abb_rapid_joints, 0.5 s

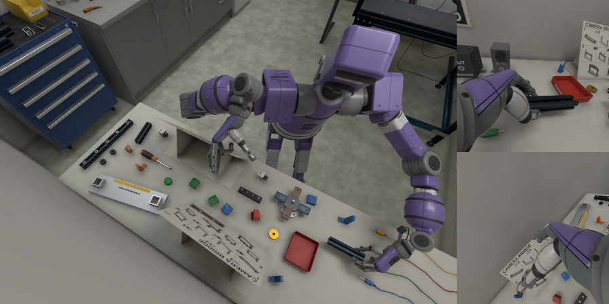R joints 37 83 42 142 79 -112 144, 363 -353 480, 78 31 -54, 16 -94 -31, 96, tips 15 -12 123, 24 105 124, 6 106 125, -10 40 66. L joints 76 43 -66 63 123 -51 -22, 557 159 70, -31 -59 -74, -89 46 0, 24, tips 14 -28 124, 24 -67 125, 6 -68 125, -10 -43 56. Torso joints 461. Base. Camera 679 -368 1063, -52 0 -85, -1 100 1
T_ROB_R: MoveAbsJ [37.0,83.2,42.0,142.0,78.6,-112.0,143.7], vmax, fine, tool0;
T_ROB_R: g_MoveTo 96.0;
T_ROB_R: Set_thumb [15.0,-12.3,123.0];
T_ROB_R: Set_index [24.0,105.4,124.4];
T_ROB_R: Set_middle [6.1,106.3,125.3];
T_ROB_R: Set_ring [-9.9,40.1,66.1];
T_ROB_L: MoveAbsJ [75.5,43.3,-66.5,62.9,122.5,-51.2,-22.5], vmax, fine, tool0;
T_ROB_L: g_MoveTo 24.2;
T_ROB_L: Set_thumb [14.2,-27.9,124.0];
T_ROB_L: Set_index [23.6,-66.6,125.3];
T_ROB_L: Set_middle [6.2,-67.7,124.8];
T_ROB_L: Set_ring [-10.0,-43.4,55.6];
Set_torso [460.7];
Set_base [0.0,0.0,0.0];

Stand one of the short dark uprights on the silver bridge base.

T_ROB_R: MoveAbsJ [36.9,83.1,41.9,142.0,78.5,-112.0,143.7], vmax, fine, tool0;
T_ROB_R: Set_thumb [14.9,-12.0,123.1];
T_ROB_R: Set_index [24.1,105.4,124.3];
T_ROB_R: Set_middle [6.0,106.3,125.3];
T_ROB_R: Set_ring [-9.9,40.4,65.7];
T_ROB_L: MoveAbsJ [85.6,50.6,-69.0,75.7,120.7,-53.4,-8.1], vmax, fine, tool0;
T_ROB_L: g_MoveTo 9.4;
T_ROB_L: Set_thumb [17.2,-51.4,116.0];
T_ROB_L: Set_index [21.6,-54.1,121.3];
T_ROB_L: Set_middle [6.0,-57.2,121.3];
T_ROB_L: Set_ring [-10.0,-42.8,56.0];
